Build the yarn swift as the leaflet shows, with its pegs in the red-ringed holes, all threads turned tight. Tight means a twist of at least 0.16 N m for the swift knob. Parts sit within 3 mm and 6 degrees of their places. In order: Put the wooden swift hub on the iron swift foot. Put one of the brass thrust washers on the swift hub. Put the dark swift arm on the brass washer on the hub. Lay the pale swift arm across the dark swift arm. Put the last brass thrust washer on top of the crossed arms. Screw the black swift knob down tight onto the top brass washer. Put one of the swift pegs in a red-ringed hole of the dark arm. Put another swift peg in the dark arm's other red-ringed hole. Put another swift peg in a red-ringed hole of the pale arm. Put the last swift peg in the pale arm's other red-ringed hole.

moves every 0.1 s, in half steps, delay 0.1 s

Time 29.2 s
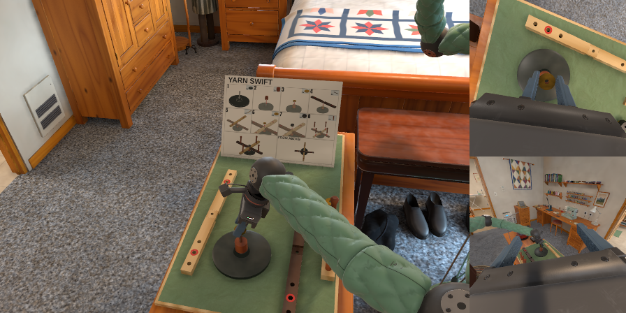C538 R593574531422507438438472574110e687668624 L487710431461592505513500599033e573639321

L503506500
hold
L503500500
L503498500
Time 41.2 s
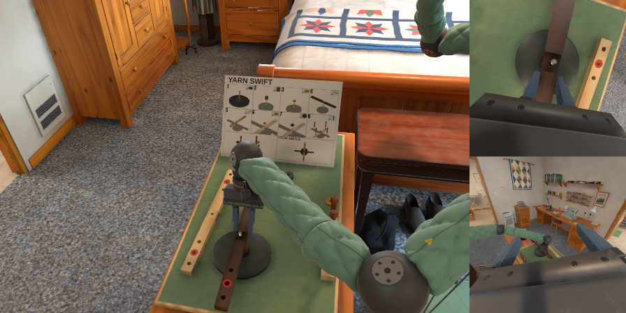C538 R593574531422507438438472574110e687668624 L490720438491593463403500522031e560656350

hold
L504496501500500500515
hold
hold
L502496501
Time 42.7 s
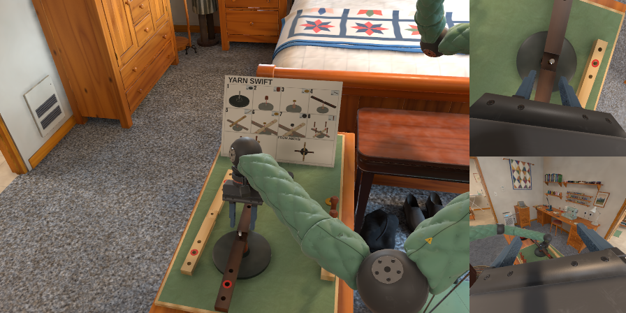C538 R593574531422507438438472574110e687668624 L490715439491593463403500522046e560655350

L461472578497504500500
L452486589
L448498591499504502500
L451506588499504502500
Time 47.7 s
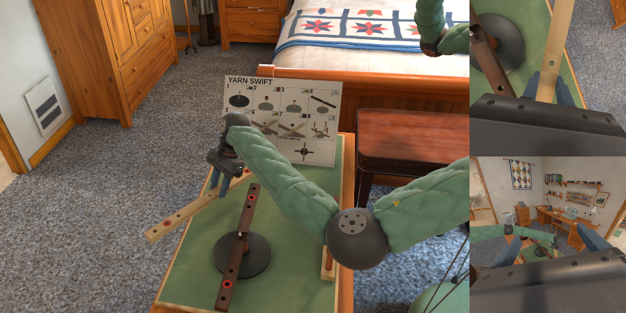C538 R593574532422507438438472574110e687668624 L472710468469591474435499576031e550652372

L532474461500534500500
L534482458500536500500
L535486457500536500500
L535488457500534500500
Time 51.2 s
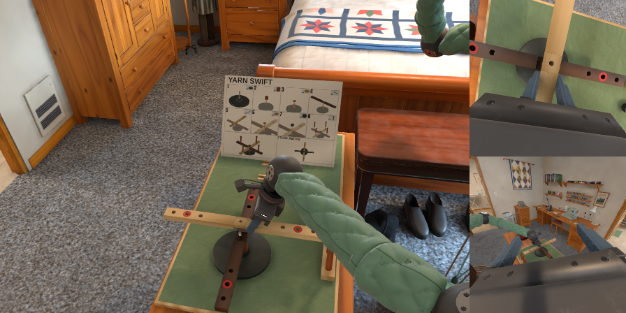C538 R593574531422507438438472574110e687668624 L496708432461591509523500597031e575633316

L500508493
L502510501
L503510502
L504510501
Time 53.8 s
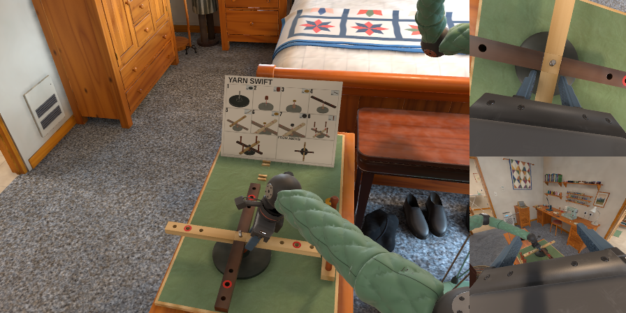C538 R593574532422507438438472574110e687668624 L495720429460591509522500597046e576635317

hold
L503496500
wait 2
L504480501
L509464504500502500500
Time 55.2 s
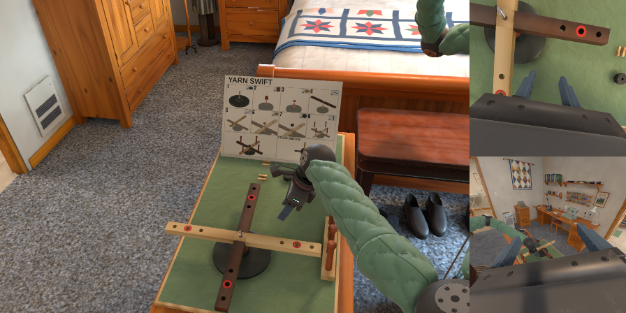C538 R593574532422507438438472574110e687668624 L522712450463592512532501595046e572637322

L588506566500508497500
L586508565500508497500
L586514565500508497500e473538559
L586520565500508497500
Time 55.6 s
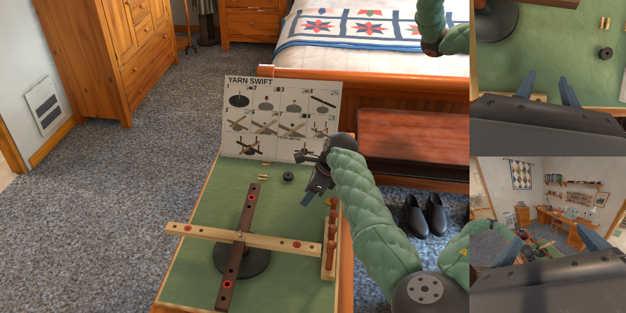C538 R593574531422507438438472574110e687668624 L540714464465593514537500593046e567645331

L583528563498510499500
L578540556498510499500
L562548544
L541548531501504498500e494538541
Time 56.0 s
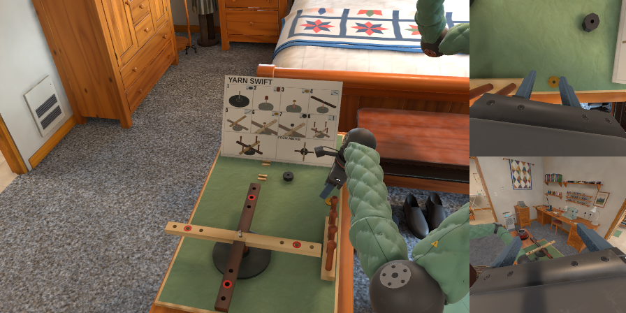C538 R593574532422507438438472574110e687668624 L556722477467593515543501590046e563655343

L524538515501504498500
L511526506500504500500
L504516501
L503508500
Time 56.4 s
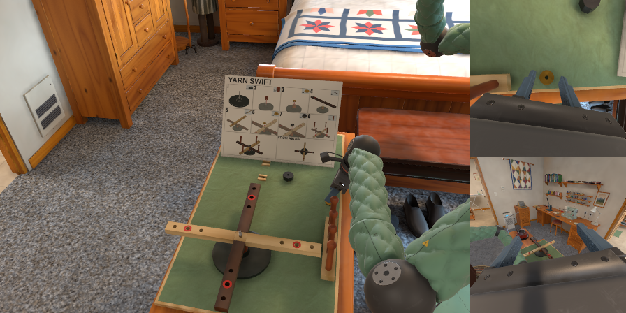C538 R593574532422507438438472574110e687668624 L560730480468593516546500589046e563660348

hold
L502498501
hold
hold
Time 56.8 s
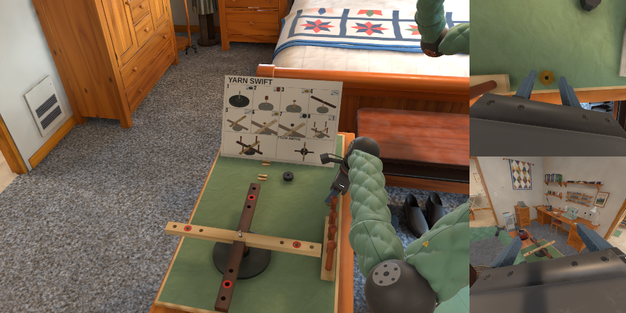C538 R594574532422507438438472574110e687668624 L560731481468593516546500589046e563661348

hold
hold
hold
L502498497
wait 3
L502508501
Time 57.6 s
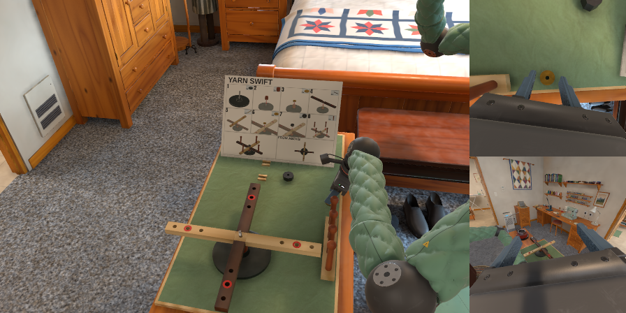C538 R593574532422507438438472574110e687668624 L560731480468593516546500589046e563661348

L499518502
L499522502
L499518502501500498500
L500514503
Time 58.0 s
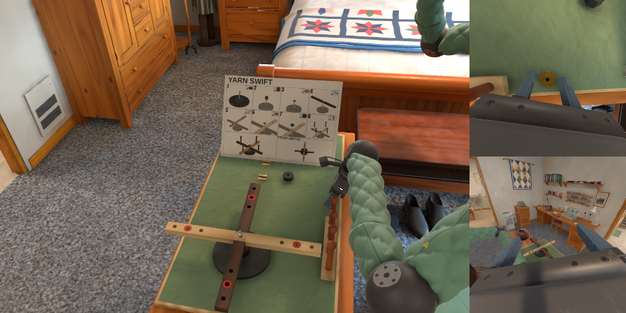C538 R593574532422507438438472574110e687668624 L560734480468594516546500589046e564663348

L502506501500500500500
hold
hold
L502500501500500500481
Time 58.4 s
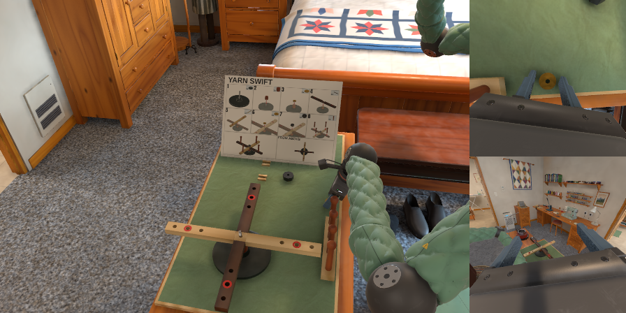C538 R594574532422507438438472574110e687668624 L560736481469594516546500589046e564663348

hold
hold
hold
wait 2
L501484498500498500490
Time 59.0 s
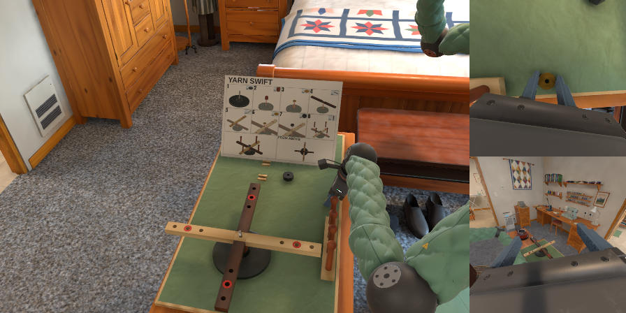C538 R594574532422507438438472574110e687668624 L560736481469594516546500589033e564663348

L498462496
L489434492500494500500e486468495
L479416482500492500500
L461410468500490500500
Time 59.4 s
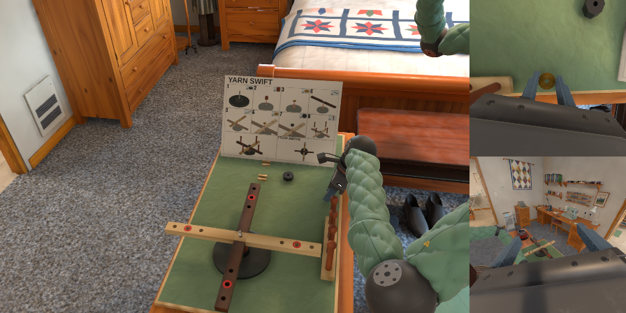C538 R593574532422507438438472574110e687668624 L557727479468594515542500591033e563660347

L445420456500490500500
L430436447500490500500
L422450441500490500500
L417464440499490502500e511458458
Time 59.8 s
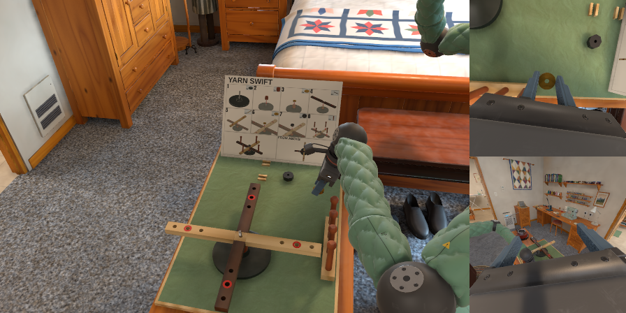C538 R594574531422507438438472574110e686668624 L544712469468594513536499593033e564649338

L414476438499490502500e512462464
L415482436499490502500e514470468
L415486436500490500500e515476471
L412490434500488500500e514482475
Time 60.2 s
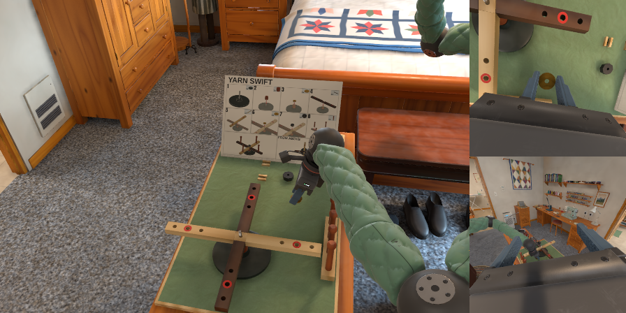C538 R593574531422507438438472574110e687668624 L526707455467594510529500596033e568640328

L412492434499488502500e510484480
L415494436499490502500e507488488
L417494437500490500500e506490489
L427496445500492500500e502496497
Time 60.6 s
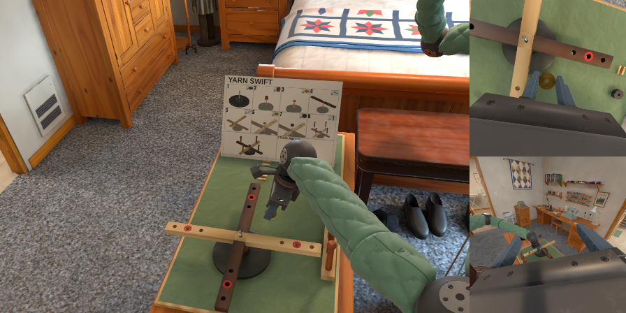C538 R593574531422507438438472574110e687668624 L507706441466594507521500598033e572635321

L436498452500492503500e500498500
L460500467
L477502480499496502500
L487502490
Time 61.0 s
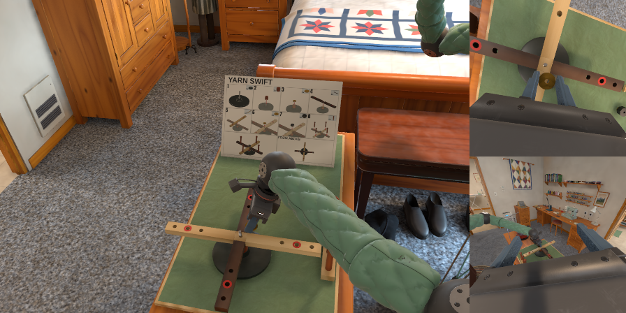C538 R593574531422507438438472574110e687668624 L494707431465594506516500599033e573633319

L495502496
hold
hold
hold
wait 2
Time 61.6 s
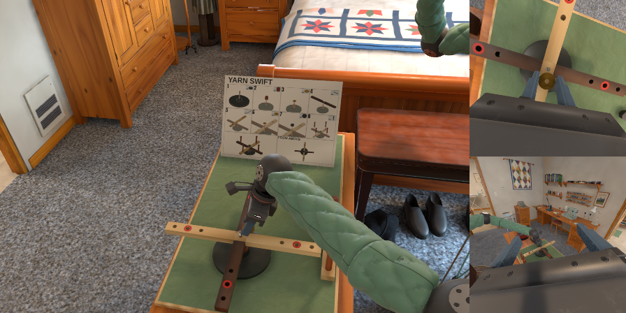C538 R593574531422507438438472574110e687668624 L493708430465594505515500599033e573633319

hold
L503496502
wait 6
L492498501
L480500503501500498500
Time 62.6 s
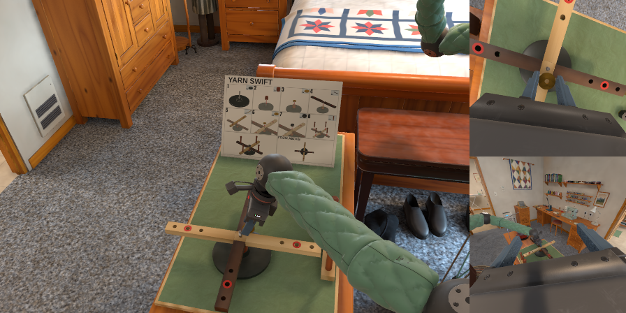C538 R593574531422507438438472574110e687668624 L493708431465594505515500599033e573633319

L478502503
L479504502502500501500
L486506502
L496506502
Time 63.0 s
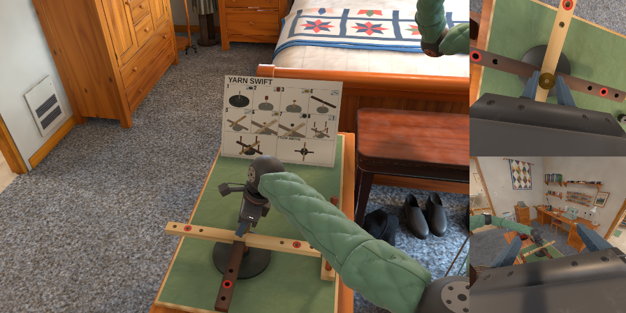C538 R593574532422507438438472574110e687668624 L488709431466594506515500599033e572634321

L503506502
L504506501
L503504500
hold
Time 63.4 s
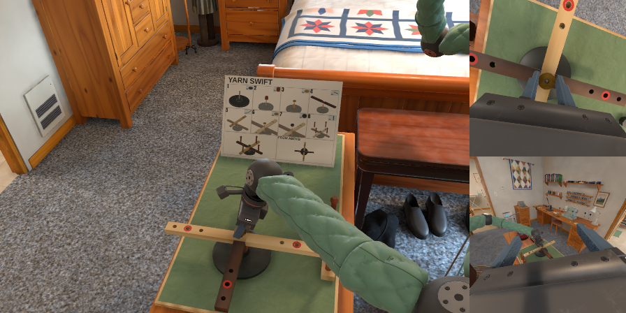C538 R593574531422507438438472574110e687668624 L487711431466594506515499599033e572635322

hold
hold
L504498501500500507500
L504500501502500514500
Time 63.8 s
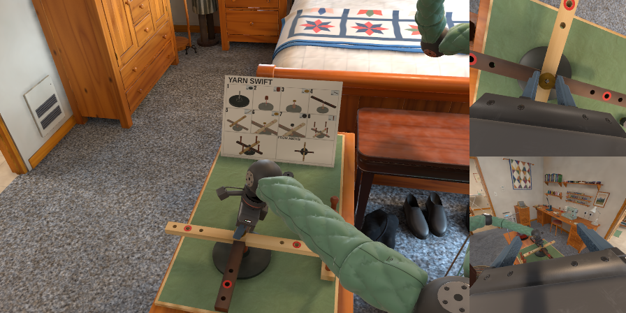C538 R593574531422507438438472574110e687668624 L487712431465593506515499599033e572636322

L504502501502500517500
L504504501504500515500
L504508501
L504510501500500500500
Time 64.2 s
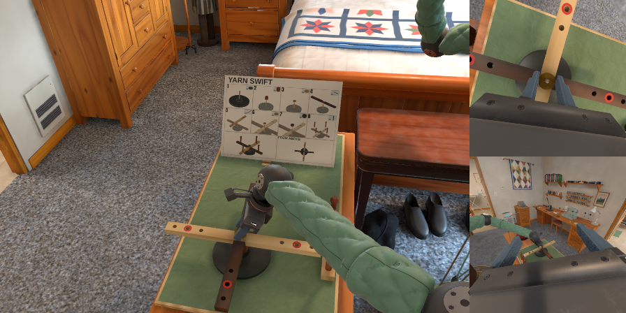C538 R594574531422507438438472574110e687668624 L487714431455589508515499599033e573636320

L503510500497500488500
L502508501495500476500
L502502501496500482500
hold
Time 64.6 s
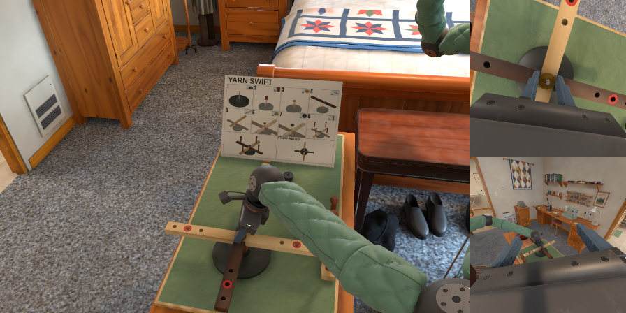C538 R593574532422507438438472574110e687668624 L487716431464593506515500599033e572637322

L503500500
hold
L503496500
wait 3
L502496501500500500514
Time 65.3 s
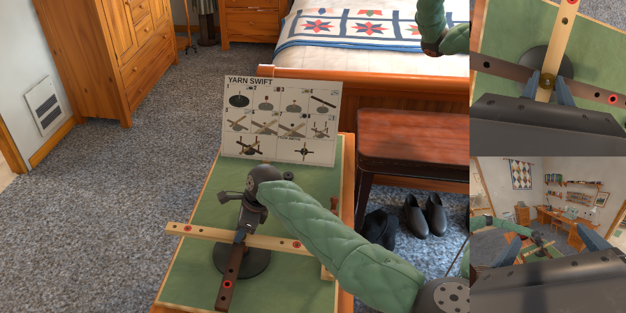C538 R593574531422507438438472574110e687668624 L487716431465594505515500599033e571637322

hold
hold
L504496501
hold
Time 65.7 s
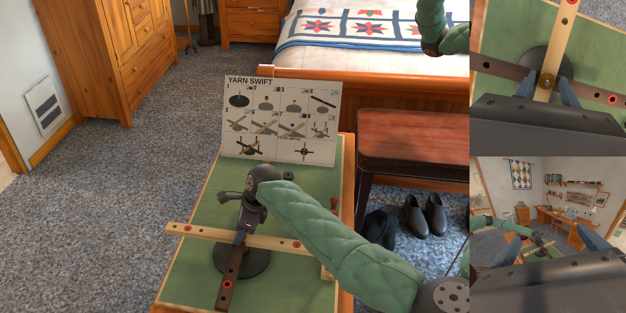C538 R593574531422507438438472574110e687668624 L487716431466594505515500599047e571637323

hold
L503480500500502500500
L506460505500504497500
L516440525499506494500
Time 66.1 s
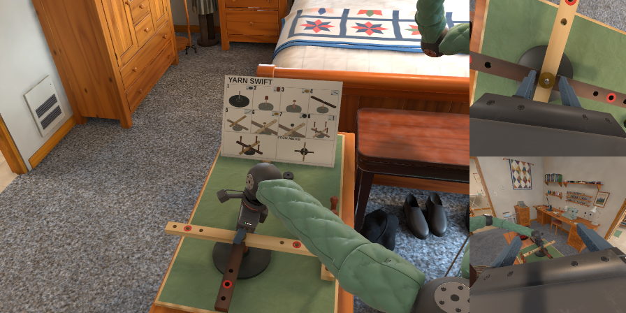C538 R593574531422507438438472574110e687668624 L487714431466594506516500599047e571637322

L528434549498510493500
L543452573496512489500
L553478593496514489500
L557502601496514489500e456526575
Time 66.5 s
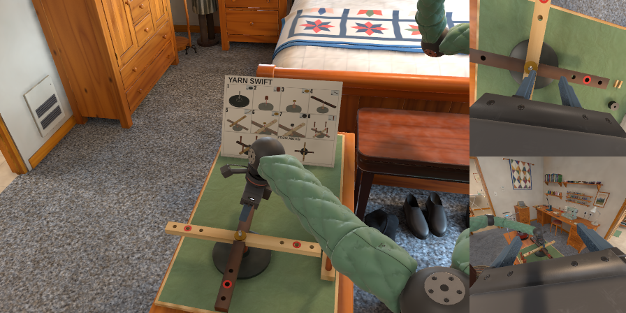C538 R594574531422507438438472574110e687668624 L494703443473596506524500597047e568636326

L558514599496512489500
L556522598496512489500
L559530597496514489500
L557530593496514489500
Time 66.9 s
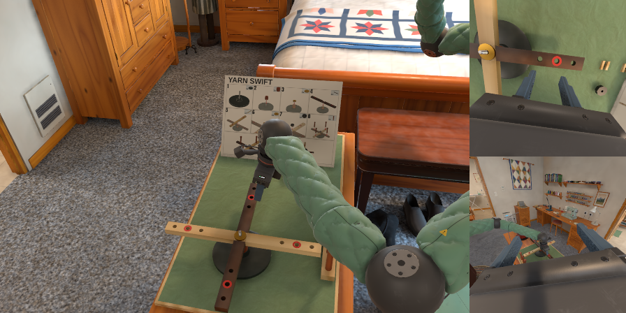C538 R593574532422507438438472574110e687668624 L505708465481598505533501594047e560642341

L556532592496514489500
L553534593496512489500
L556536595496512489500e475536599
L554534591497514490500
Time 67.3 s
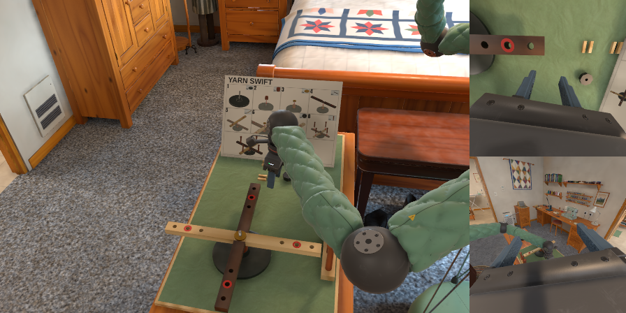C538 R593574531422507438438472574110e687668624 L517716486490599503543501590047e554650359

L552534590497514490500
L548534579497512490500
L542530567496510492500
L529524547498506496500
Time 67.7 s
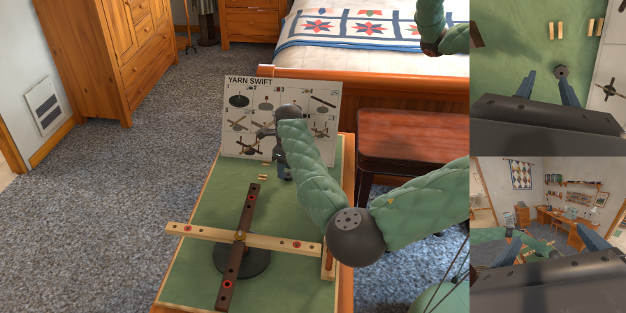C538 R593574532422507438438472574110e687668624 L527724504498600501551500586047e551657377

L518514529500504497500
L510508513
L505504504
hold
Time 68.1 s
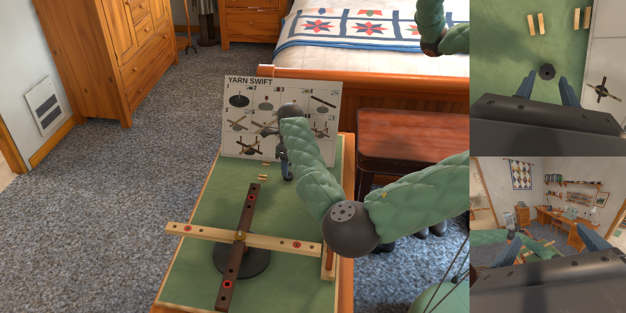C538 R594574532422507438438472574110e687668624 L530727510500600500554500584047e550660385

hold
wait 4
L501498498
L500498497
hold
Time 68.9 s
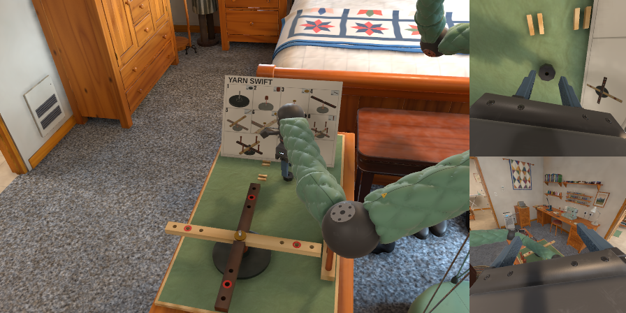C538 R594574532422507438438472574110e687668624 L530728510500600501554500584047e550660385

hold
hold
L501510498498502499500
L502522497
L502530497
